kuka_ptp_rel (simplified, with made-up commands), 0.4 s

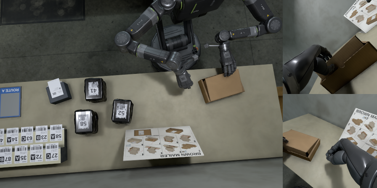R joints 83 67 -68 118 75 -63 64, 482 -213 172, 1 43 -90, 100 -4 -1, 0, tips 14 43 124, 21 52 126, 4 51 125, -13 51 122, -28 53 109. L joints 73 30 -93 127 -11 -92 81, 486 33 108, 68 2 -74, -72 19 -66, 24, tips 15 -31 123, 21 -71 125, 4 -69 125, -12 -66 122, -28 -68 110. Torso joints 266. Base. Camera 640 -563 1339, -15 4 -99, 30 95 0

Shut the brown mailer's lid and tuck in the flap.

L: PTP_REL {A1 0.15, A2 1.81, A3 2.77, A4 1.16, A5 10.50, A6 1.02, A7 -0.52}
L: GRIP(34.0)
L: SET_thumb({thumb_x 0.1, thumb_y 4.0, thumb_z 0.1})
L: SET_index({index_x -0.7, index_y -6.4, index_z 0.6})
L: SET_middle({middle_x 0.0, middle_y -4.6, middle_z 0.4})
L: SET_ring({ring_x 0.0, ring_y -5.0, ring_z 0.0})
L: SET_little({little_x 0.0, little_y -4.9, little_z 0.0})
